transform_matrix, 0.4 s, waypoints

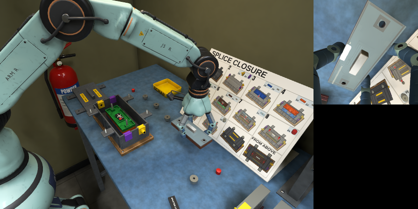R 524 -242 77, -1 1 -100, 100 0 -1, 71, tips 0 -46 148, 37 21 147, -37 21 146. Base. Camera 121 -600 581, 46 66 -60, 81 -59 -2
matrix: 0.001 1.000 -0.008 0.524 1.000 -0.001 0.006 -0.242 0.006 -0.008 -1.000 0.077; gripper: 0.071; thumb: 0.000 -0.046 0.148; index: 0.037 0.021 0.147; middle: -0.037 0.021 0.146
base: 0.000 0.000 0.000

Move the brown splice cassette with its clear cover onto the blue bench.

matrix: 0.001 1.000 -0.004 0.526 1.000 -0.001 0.002 -0.246 0.002 -0.004 -1.000 0.027; gripper: 0.056; thumb: 0.000 -0.031 0.145; index: 0.031 0.011 0.145; middle: -0.031 0.011 0.145
